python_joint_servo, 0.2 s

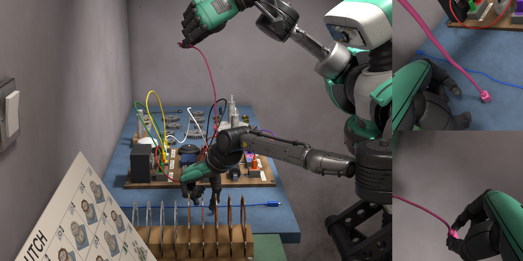R joints 136 5 -79 78 67 -88 4, 542 78 404, 60 -46 -65, 61 79 1, 1, tips 15 35 124, 16 58 125, 6 44 65, -10 42 58, -22 41 53. L joints 98 66 -90 115 84 -48 17, 513 153 38, -5 -12 -99, -81 58 -3, 17, tips 15 -25 124, 15 -69 125, 6 -44 74, -10 -40 66, -22 -39 60. Torso joints 191. Base. Camera 514 1379 591, 1 -96 -29, -100 -1 -2
right.servo_j([2.370, 0.093, -1.377, 1.369, 1.167, -1.527, 0.067])
right.gripper.move(0.001)
right.move_thumb(0.015, 0.035, 0.124)
right.move_index(0.016, 0.058, 0.125)
right.move_middle(0.006, 0.044, 0.065)
right.move_ring(-0.010, 0.042, 0.058)
right.move_little(-0.022, 0.041, 0.053)
left.servo_j([1.702, 1.160, -1.571, 2.013, 1.464, -0.843, 0.294])
left.gripper.move(0.017)
left.move_thumb(0.015, -0.025, 0.124)
left.move_index(0.015, -0.069, 0.125)
left.move_middle(0.006, -0.044, 0.074)
left.move_ring(-0.010, -0.040, 0.066)
left.move_little(-0.022, -0.039, 0.060)
torso.move(0.191)
base.move(0.000, 0.000, 0.000)

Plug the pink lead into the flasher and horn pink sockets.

right.servo_j([2.370, 0.092, -1.377, 1.368, 1.167, -1.527, 0.067])
right.gripper.move(0.000)
right.move_thumb(0.016, 0.040, 0.123)
right.move_index(0.017, 0.053, 0.124)
right.move_little(-0.021, 0.041, 0.053)
left.servo_j([1.700, 1.161, -1.583, 2.068, 1.353, -0.843, 0.424])
left.move_thumb(0.016, -0.025, 0.124)
left.move_middle(0.006, -0.043, 0.074)
left.move_little(-0.021, -0.039, 0.060)
